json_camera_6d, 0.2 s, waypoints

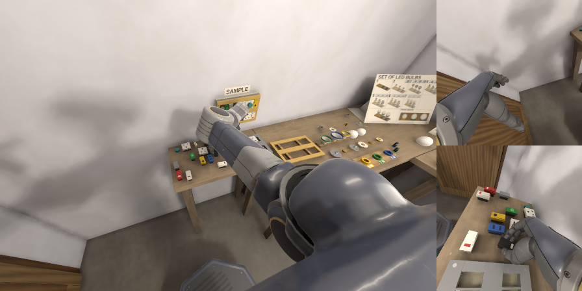R -12 29 766, 1 86 51, -100 2 -3, 17, tips 15 30 124, 24 63 125, 6 62 125, -10 40 62, -21 40 56. L -467 172 211, 0 71 70, 57 58 -59, 96, tips 15 12 123, 21 -106 124, 4 -106 125, -13 -107 122, -28 -104 102. Base. Head -35 45. Camera 586, 0 -71 -70
{"right": {"position": [-0.012, 0.029, 0.766], "rotation": [0.036, 0.513, -0.858, -0.999, 0.024, -0.028], "gripper": 0.017, "thumb": [0.015, 0.030, 0.124], "index": [0.024, 0.063, 0.125], "middle": [0.006, 0.062, 0.125], "ring": [-0.010, 0.040, 0.062], "little": [-0.021, 0.040, 0.056]}, "left": {"position": [-0.467, 0.172, 0.211], "rotation": [0.823, -0.399, 0.404, 0.568, 0.577, -0.587], "gripper": 0.096, "thumb": [0.015, 0.012, 0.123], "index": [0.021, -0.106, 0.124], "middle": [0.004, -0.106, 0.125], "ring": [-0.013, -0.107, 0.122], "little": [-0.028, -0.104, 0.102]}, "base": [0.000, 0.000, 0.000], "head": [-0.604, 0.778]}

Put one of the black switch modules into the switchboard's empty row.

{"right": {"position": [-0.012, 0.029, 0.766], "rotation": [0.036, 0.513, -0.858, -0.999, 0.024, -0.028], "gripper": 0.003, "thumb": [0.017, 0.047, 0.119], "index": [0.023, 0.055, 0.123], "middle": [0.005, 0.055, 0.122], "ring": [-0.010, 0.040, 0.060], "little": [-0.021, 0.040, 0.054]}, "left": {"position": [-0.467, 0.172, 0.211], "rotation": [0.823, -0.399, 0.404, 0.568, 0.578, -0.586], "gripper": 0.096, "thumb": [0.015, 0.012, 0.123], "index": [0.021, -0.106, 0.124], "middle": [0.004, -0.106, 0.125], "ring": [-0.013, -0.107, 0.122], "little": [-0.028, -0.104, 0.102]}, "base": [0.000, 0.000, 0.000], "head": [-0.603, 0.778]}
